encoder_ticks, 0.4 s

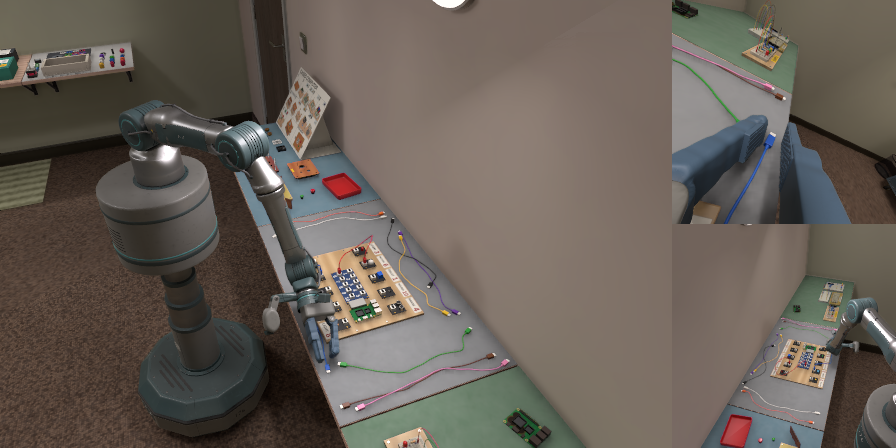R joints 79 78 82 -133 51 -28, 33 -766 39, -42 -81 -40, -91 38 19, 22. Torso joints 308. Base. Camera -499 -1428 1063, 54 60 -58, 73 -68 -3
2949,2936,2978,531,2633,1730,22,308,0,0,2048

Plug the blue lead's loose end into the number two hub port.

2952,2940,2975,520,2631,1729,22,308,0,0,2048
